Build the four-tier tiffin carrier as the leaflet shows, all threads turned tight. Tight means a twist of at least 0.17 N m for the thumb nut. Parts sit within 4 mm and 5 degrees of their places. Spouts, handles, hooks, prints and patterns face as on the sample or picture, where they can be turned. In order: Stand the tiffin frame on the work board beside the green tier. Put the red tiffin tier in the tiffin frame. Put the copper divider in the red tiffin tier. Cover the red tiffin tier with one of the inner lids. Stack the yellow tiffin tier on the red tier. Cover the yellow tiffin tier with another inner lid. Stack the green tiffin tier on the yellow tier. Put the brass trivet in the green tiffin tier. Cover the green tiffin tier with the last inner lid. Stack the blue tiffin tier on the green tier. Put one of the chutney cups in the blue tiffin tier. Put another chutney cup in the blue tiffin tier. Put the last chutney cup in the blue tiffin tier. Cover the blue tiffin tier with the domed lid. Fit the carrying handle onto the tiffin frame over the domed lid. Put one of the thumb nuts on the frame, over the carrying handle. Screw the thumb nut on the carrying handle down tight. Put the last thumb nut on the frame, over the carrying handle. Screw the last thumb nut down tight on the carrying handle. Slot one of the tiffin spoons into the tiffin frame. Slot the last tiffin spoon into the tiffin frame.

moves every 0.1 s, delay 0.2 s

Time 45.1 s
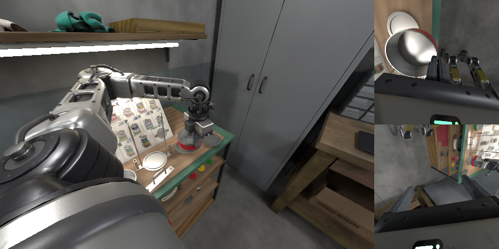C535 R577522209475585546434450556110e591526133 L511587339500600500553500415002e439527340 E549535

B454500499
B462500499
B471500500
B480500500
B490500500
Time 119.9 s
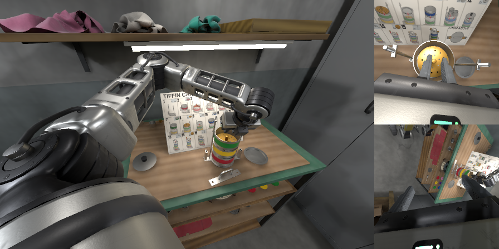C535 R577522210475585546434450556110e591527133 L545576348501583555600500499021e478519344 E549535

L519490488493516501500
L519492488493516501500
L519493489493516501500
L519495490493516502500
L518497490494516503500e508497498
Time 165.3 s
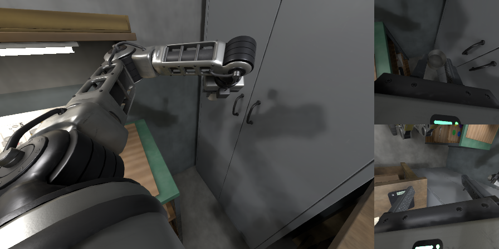C535 R577522209475585546434450556110e590526133 L528544364498567574600500503039e460515343 E549535

L499499500 B500500456
B500500468
L499500500 B500500483
R500500501 L498500500 B498500496
L498500501 B494500501
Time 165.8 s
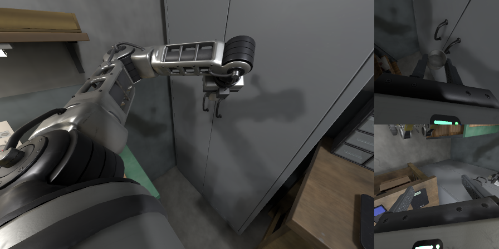C535 R577522209475585546434450556110e590526133 L528544364499567574600500502039e460515343 E549535

B487500501
B480500500
B473500500
B467500500
B461500500
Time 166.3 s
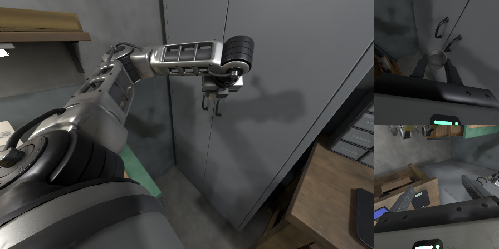C535 R577522210474585546434450556110e590526133 L527544364499567574600500502039e459515343 E549536

B455500499
B450500499
B445500500
B441500501
B438500500
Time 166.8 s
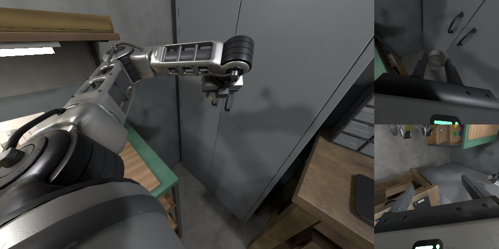C535 R577522210474585546434450556110e590526133 L527544364499567574600499502039e459515343 E549535

B436500500
B433500500
B431500500
B430500500
B430500500
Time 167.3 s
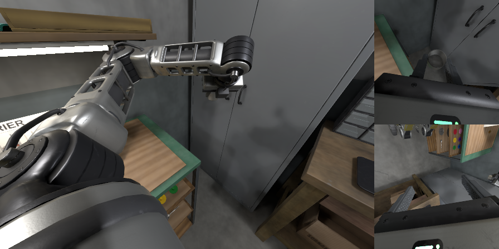C535 R577522210474585546434450556110e590526133 L527544364499567574600499502039e459515343 E549535

B430500500
B431500500
B432500500
B435500500
B438500500
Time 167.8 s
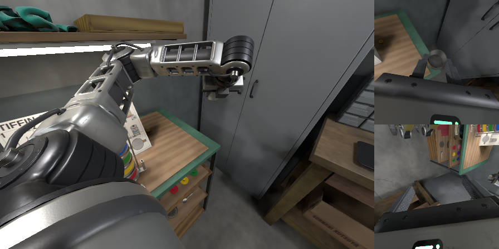C535 R577522210475585546434450556110e591526133 L527544364499567574600499502039e459515343 E549535

B442500500
B446500500
B450500500
L501501500500499501500 B455500500
B461500500
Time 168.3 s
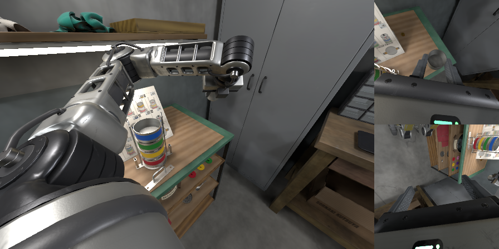C535 R577522210475585546434450556110e591526133 L527544364499567574600499502039e459515343 E549535

L501500501500500500500 B467500500
B474500500
B480500500
B486500500
B493500500
